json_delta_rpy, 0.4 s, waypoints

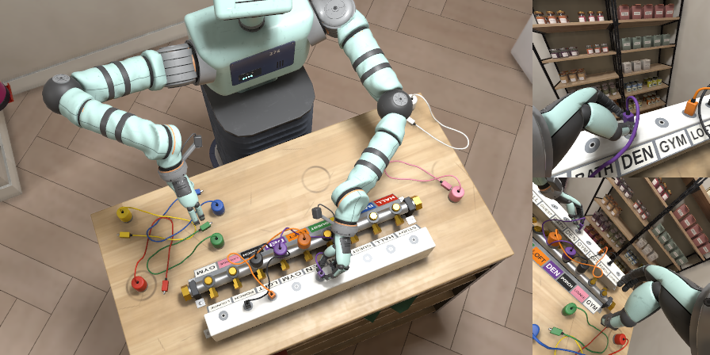R 440 -311 278, 0 0 -100, 100 0 0, 54, tips 12 6 105, 20 72 106, 5 73 105. L 676 -70 138, 14 -65 -75, -99 -6 -12, 3, tips 18 -28 104, 13 -50 105, 6 -38 53. Base. Camera 970 -275 1572, -38 11 -92, 37 93 -4

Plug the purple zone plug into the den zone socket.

{"right": {"position": {"x": 0.1, "y": -0.1, "z": 0.0}, "grip": 0.67, "thumb": {"thumb_x": -0.2, "thumb_y": -0.9, "thumb_z": 0.0}, "middle": {"middle_x": -0.4, "middle_y": 0.1, "middle_z": -0.1}}, "left": {"position": {"x": -0.4, "y": -0.1, "z": -9.8}, "rotation": {"roll": 1.0, "pitch": -1.4, "yaw": 0.1}, "grip": 0.00, "thumb": {"thumb_x": -3.5, "thumb_y": -18.0, "thumb_z": -7.0}, "index": {"index_x": 3.3, "index_y": 17.7, "index_z": -7.2}, "middle": {"middle_x": 0.0, "middle_y": -0.1, "middle_z": 0.0}}, "base": {"forward": -0.1, "left": -0.1, "turn_left": 0.0}}
